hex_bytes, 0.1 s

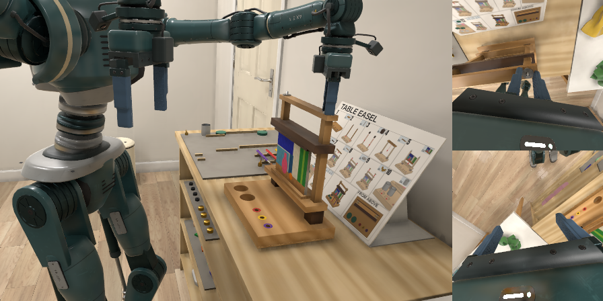R -125 130 554, 0 100 0, 25 0 97, 110. L 235 163 779, 0 100 0, -12 0 -99, 23. Base. Camera 483, 1 33 94, 100 -4 0

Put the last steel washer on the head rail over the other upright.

800800800800800800000800800800800800800AEF800800800
